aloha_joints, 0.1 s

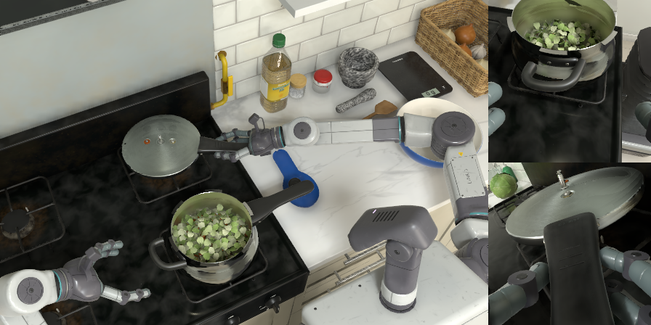R joints 113 33 -108 91 -27 9 -131, 703 99 104, 42 85 -32, 82 -51 -28, 27, tips 0 -23 145, 12 31 146, -12 12 142. L joints 24 70 33 93 -54 115 -146, 422 447 210, 12 -78 -61, -99 -16 0, 108, tips 0 63 146, 12 -62 147, -12 -62 147. Torso joints 147. Camera -85 452 1214, 52 -28 -80, -46 -89 2
[0.420, 1.214, 0.578, 1.622, -0.945, 2.005, -2.556, 0.85, 0.000, 0.063, 0.146, 0.012, -0.062, 0.147, -0.012, -0.062, 0.147, 1.977, 0.574, -1.885, 1.590, -0.475, 0.151, -2.283, 0.21, 0.000, -0.023, 0.145, 0.012, 0.031, 0.146, -0.012, 0.012, 0.142, 0.147]

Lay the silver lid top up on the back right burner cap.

[0.420, 1.213, 0.579, 1.622, -0.946, 2.005, -2.556, 0.86, 0.000, 0.063, 0.146, 0.012, -0.062, 0.146, -0.012, -0.062, 0.147, 1.978, 0.575, -1.896, 1.599, -0.483, 0.141, -2.281, 0.09, 0.000, 0.003, 0.134, 0.012, -0.002, 0.134, -0.012, 0.010, 0.141, 0.147]
